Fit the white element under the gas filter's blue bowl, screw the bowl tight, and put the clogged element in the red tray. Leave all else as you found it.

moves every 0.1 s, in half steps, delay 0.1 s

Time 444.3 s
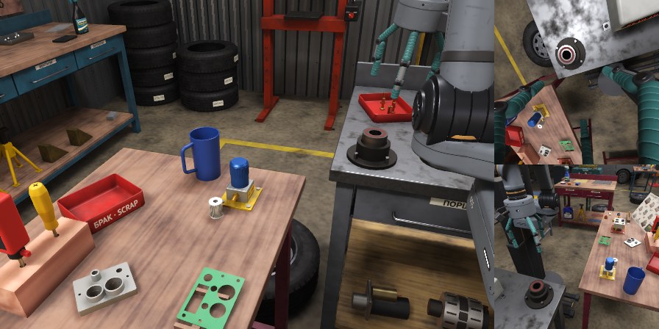C530 R589577466491599507599508510128e584488404

hold
B505500500
B518500500
B531500500
B534500500
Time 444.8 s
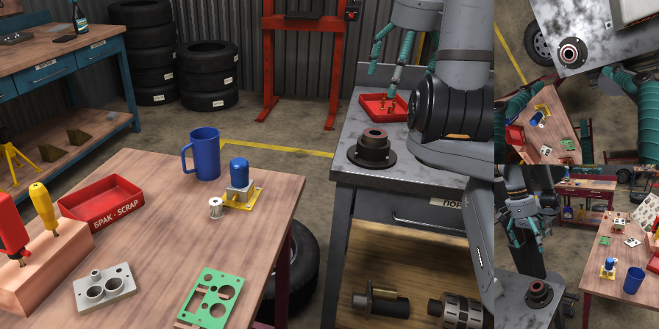C530 R585577467490599508599509510128e581488405

B526500500
hold
hold
hold
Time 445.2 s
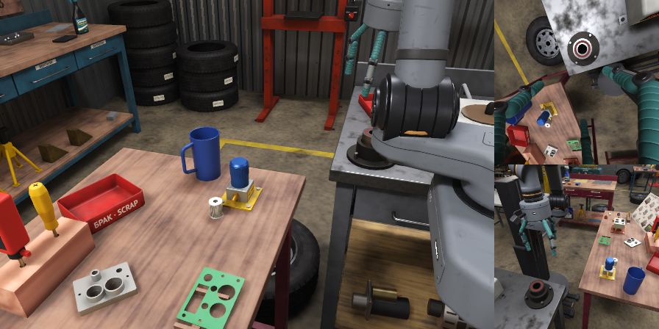C530 R576577470491599507599508510128e570488409

hold
hold
hold
hold
